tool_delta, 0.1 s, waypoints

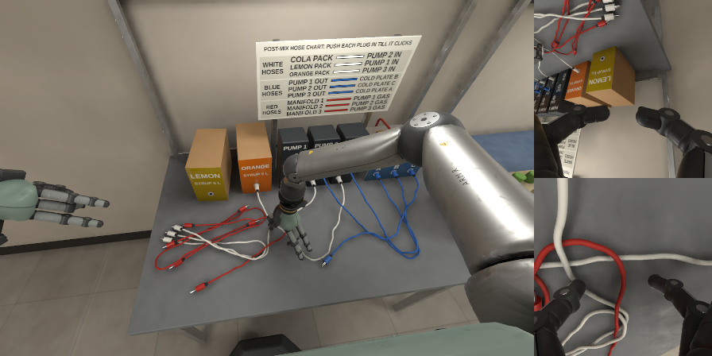R 54 717 365, -9 99 -14, 71 -3 -70, 69, tips 0 -51 144, 23 102 129, 0 36 147, -23 102 129. L -441 406 306, 32 74 59, -88 0 47, 25, tips 0 22 129, 23 -101 130, 0 -21 130, -23 -101 131. Base. Camera 739, 0 74 67, 100 0 0

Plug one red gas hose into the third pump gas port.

R500501502499500500495t500506501i500500500m500500500r500500500 L500500500500500500501t500501500i500499499m500500500r500497497 B500501500
